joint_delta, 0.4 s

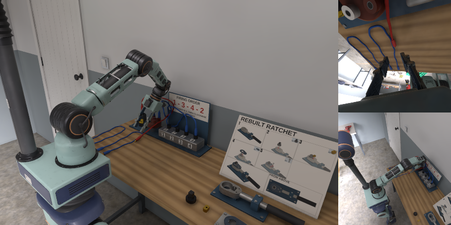R joints 0 62 22 67 2 75 10, 526 197 104, -43 26 -87, 0 -96 -28, 42. Torso joints 452. Base. Camera -338 -742 737, 70 59 -40, 65 -76 1

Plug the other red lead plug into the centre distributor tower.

R497550501479499472474493 B500500500
